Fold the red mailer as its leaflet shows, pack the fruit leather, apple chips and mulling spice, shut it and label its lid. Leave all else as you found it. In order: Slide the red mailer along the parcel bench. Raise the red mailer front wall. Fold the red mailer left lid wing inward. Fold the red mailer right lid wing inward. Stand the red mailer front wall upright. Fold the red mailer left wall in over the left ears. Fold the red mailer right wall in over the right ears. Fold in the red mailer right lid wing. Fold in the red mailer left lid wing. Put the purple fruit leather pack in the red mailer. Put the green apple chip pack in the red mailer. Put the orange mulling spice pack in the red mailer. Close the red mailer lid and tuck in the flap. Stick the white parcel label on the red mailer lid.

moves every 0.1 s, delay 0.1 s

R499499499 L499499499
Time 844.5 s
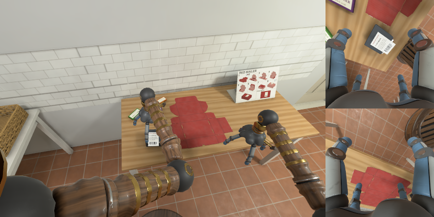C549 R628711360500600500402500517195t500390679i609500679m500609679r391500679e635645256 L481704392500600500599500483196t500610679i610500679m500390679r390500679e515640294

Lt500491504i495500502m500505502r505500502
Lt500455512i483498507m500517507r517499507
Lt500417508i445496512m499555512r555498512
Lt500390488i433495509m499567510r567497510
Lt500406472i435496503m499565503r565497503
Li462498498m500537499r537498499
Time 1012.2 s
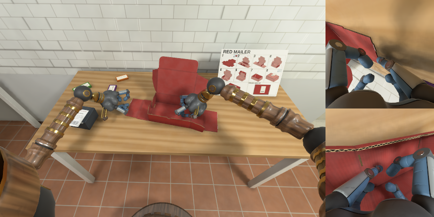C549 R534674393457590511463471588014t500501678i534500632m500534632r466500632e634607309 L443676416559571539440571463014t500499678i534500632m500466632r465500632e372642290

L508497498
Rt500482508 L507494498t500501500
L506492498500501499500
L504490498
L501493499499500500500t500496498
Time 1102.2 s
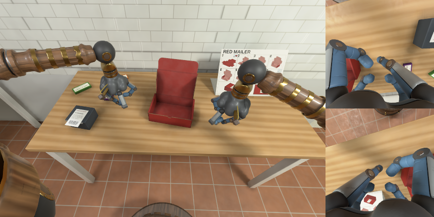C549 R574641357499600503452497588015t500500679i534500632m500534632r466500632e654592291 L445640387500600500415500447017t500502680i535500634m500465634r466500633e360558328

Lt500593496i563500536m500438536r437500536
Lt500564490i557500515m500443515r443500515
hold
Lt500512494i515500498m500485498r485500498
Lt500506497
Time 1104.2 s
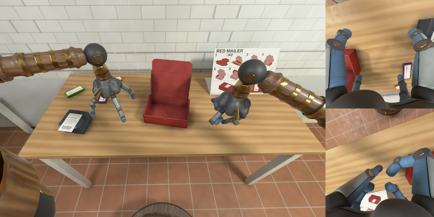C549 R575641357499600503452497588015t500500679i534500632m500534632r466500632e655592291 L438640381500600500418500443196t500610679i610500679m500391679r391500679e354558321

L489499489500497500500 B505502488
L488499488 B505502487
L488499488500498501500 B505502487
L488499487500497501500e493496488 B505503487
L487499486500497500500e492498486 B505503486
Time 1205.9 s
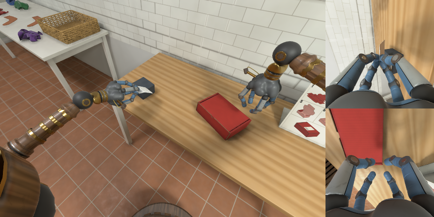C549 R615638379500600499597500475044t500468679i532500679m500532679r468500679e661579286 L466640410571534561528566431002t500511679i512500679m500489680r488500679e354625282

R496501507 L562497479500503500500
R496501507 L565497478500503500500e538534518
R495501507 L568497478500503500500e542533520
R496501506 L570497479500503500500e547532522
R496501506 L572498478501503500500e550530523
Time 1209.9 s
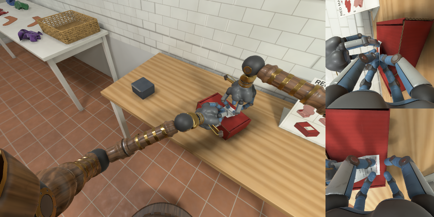C549 R603655391511599507596491474043t500470678i532500679m500532679r469501678e652585299 L581652379582534547515567427002t500511679i512500679m500489679r488500678e429657314

Lt500495497i493500496m500508496r506500497
Rt500497502 L499499500500500501500t500498499i498500499m500503499r502500499
Lt500501500i501500500m500499500r499500500
Li501500500m500499500r498500500
Rt500496502r498497502 L499498500t500502500i502500500m500498500r498500500
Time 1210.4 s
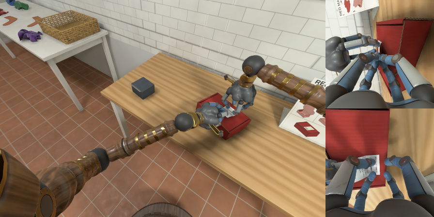C549 R603655391511599507596491474043t500470678i532500679m500532679r469501679e652585299 L581652379581534547514567427004t500512679i513500679m500488680r488500679e429657315

L499498500499500500500t500503500i502500499m500498499r497499500
L499498499t500507500i505500499m500494499r494499500
L499498499t500512500i509500500m500490500r489499501
Rt500496502 L499497498t500513500i508500500m500491500
Rr497497501 L499497497500500500500t500512500r488496502
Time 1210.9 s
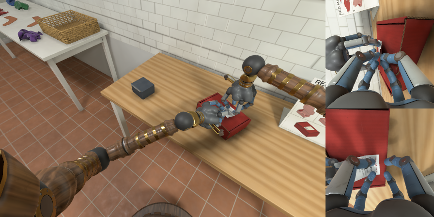C549 R603655391511599507596491474043t500469679i532500679m500532679r469500679e651585299 L581651380581535547514566426017t500517677i519500678m500481679r486504676e429657316

L498497496t500510502m500498500r487495504
Rt500496502 L495498494t500509502r487494504
L491498493t500503501i497500499m500504498r496494502
L486498490500501499500t500495498i493500497m500508496r506498498
Rt500495502r497498501 L482498486t500487495i489500494m500512494r513500495e483504487
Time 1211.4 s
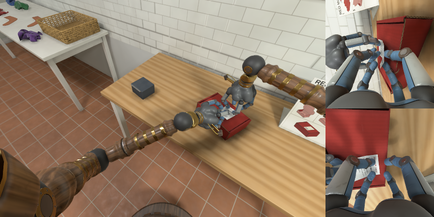C549 R603655391510599507596492475043t500469679i532500679m500532679r468499679e651585298 L579651379581535548514567427031t500530680i521500678m500479678r477499678e428657314

Rr498500501 L477497484500501499500e479504485
R500506500 L476501487t500495498i494500497e479504484
R500500500499500500500r498501502 L479512488500500500500t500505503i509500505m500490504r491500504e480505482
R499494499498500502500 L483523490t500506503i507500504m500493503r493500503e482505481
R490493494497500504500r499502501 L492529495t500504503i509500504m500491504r491500504
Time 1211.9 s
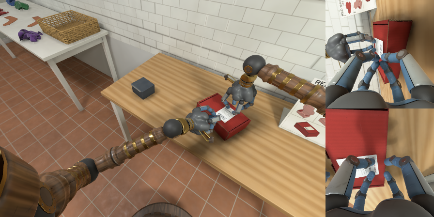C549 R604654391509599505596492475046t500466680i532500679m500532679r466498680e651585298 L568654372581534548515567427016t500520676i516500676m500485675r484500676e419661304

R482496489496500505500t500501500r501501499 L501529500i504500502
R485503490497500505500t500503499r502501499 L504519501t500500501m500497502
R492507495 L504508502
R497508498499500501500t500503499
R499507499r501500499 L500501500i502500501
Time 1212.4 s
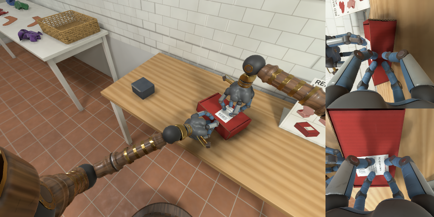C549 R598655388502600501597498475045t500467680i532500679m500532679r467500679e651588298 L569665372581534547515567427025t500522679i521500678m501478679r478500678e417663299

Lm499500500
R500506499t500501499
Li500500501
R499505499 Lm498501500
R496505497e499499502
R494505495500500500500
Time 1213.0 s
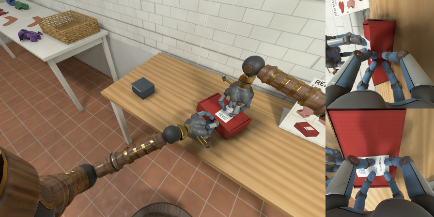C549 R598656388502600501597498475043t500469678i531500678m500532679r468500678e651589299 L569665372581534547515567427026t500523679i521500679m501477679r478500678e418663300

R490505493
R487505492499500500500 Li502499500
R485504491500500499500t500499501r499500501
R485504490500500499500i500498500m498500500 Lm498501499
R485504490500500499500
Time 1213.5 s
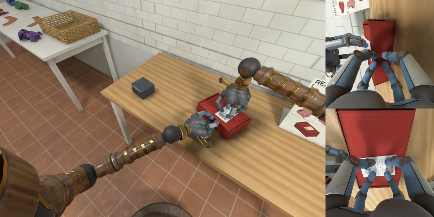C549 R593656385504600503597496475042t500470678i532501679m501532679r470500678e651588299 L569665372581534547515567427026t500523679i522500679m501477679r478500678e417663299

R484503491t500497502
R484503491t500496502m499500500r496499502
R486503492t500495502
R490503494t500494502m501500500r495499502 Li502500501
R494503496t500493503 Lm499502500
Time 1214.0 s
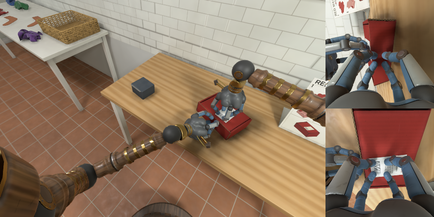C549 R586656381505600503597496474041t500471678i532500679m499532679r471501678e650590299 L569665372581534547515567427026t500523679i522500678m500477679r478500678e417663299

Rt500493503r494499503
Rt500493503
Rt500493503r494498503
R498503498t500492503r493498503
R499501498e499498502
R499491499498500502500e500494502
R501478497497500504500i500501500r494499502e503490500 L498498502500501501500
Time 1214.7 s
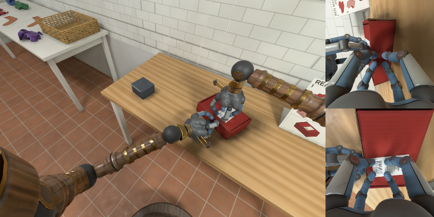C549 R585656380504600502597496474044t500468679i532499679m501532679r469500679e650589300 L569665372581534548515567427025t500523679i522500679m500478679r478500678e417663299

R508465484t500502499m499500500r501501499 L484491514499505504500m499502499e485486522
R515459469t500505498r504501498 L468482527497509507500i501499501m500500499e474474534
R520462459500500500500t500505498 L463475536497511508500i499500500m501499500e475467541
R521471453 L467472542497512509500e486468541
R522478449 L471471545497512509500e500473538
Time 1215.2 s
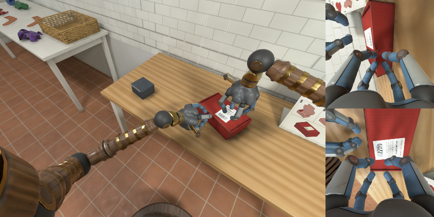C549 R589641371501600501597499475046t500466679i532500679m500532679r466500680e658582290 L560660380582541540504566425024t500523679i524500680m499479678r478500678e409654311

R522482447t500501500 L473472544497512509500e507476535
R522485445e522482450 L474473542497511508500e503467541
R520487443e521476446 L475472541497510508500
R519490441e519469440 L475471541498510508500
R518494439e514471437 L476472539498510507500
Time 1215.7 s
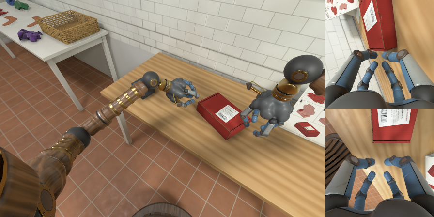C549 R602629339501600501597499475044t500468679i532500679m500532679r467500679e670574262 L543644406580558517474559423025t500523679i523500679m500478679r478500678e408636333

R513496454 L483479527498507505500
R505498479 L493490511
hold
hold
R499499500
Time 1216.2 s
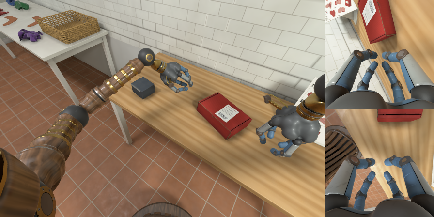C549 R608627321501600500597500475044t500468679i532500679m500532679r468500679e674567242 L536635418576564507461554425025t500523679i523500679m500478679r478500678e409620345

hold
hold
R498498498 L499499497
hold
hold
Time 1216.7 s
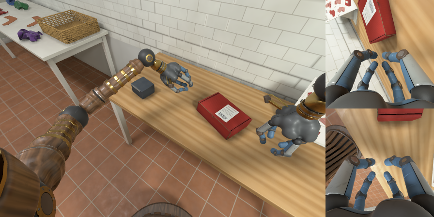C549 R608627321501600500597499475044t500468679i532500679m500532679r468500679e674566242 L537635417576564507461554425025t500523679i523500679m500478679r478500678e409621345

hold
hold
hold
hold
hold
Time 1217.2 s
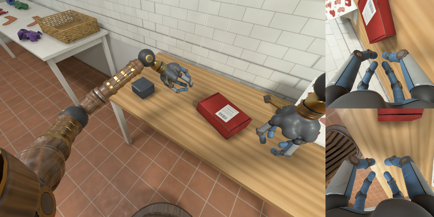C549 R608627321501600500597499475044t500468679i532500679m500532679r468500679e674566242 L537636417576564507462554425025t500523679i523500679m500478679r478500678e409621344

hold
hold
hold
hold
hold
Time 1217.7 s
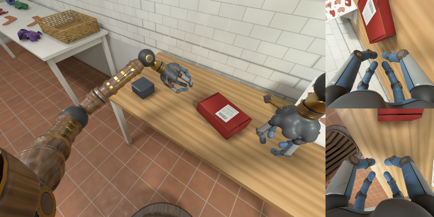C549 R608627321501600500597499475044t500468679i532500679m500532679r468500679e674566242 L537636417576564507462554425025t500523679i523500679m500478679r478500678e409621344

done
